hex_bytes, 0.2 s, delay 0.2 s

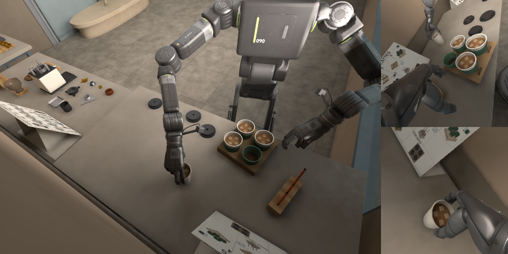R -103 760 377, 0 100 0, -3 0 -100, 72, tips 15 4 125, 24 92 125, 6 91 125, -10 40 63, -21 40 57. L 366 697 451, 0 100 0, 97 0 23, 85, tips 15 3 124, 24 -97 125, 6 -97 125, -10 -40 66, -21 -39 59. Base. Camera 847, -7 78 62, 100 9 0

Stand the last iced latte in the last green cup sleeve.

82D7ED6CB8008008006758008008008008008008008008008008007EE7FA7FE7F17FD7FD8028008008001DE800800800800800800800800800800800800800800800800800800
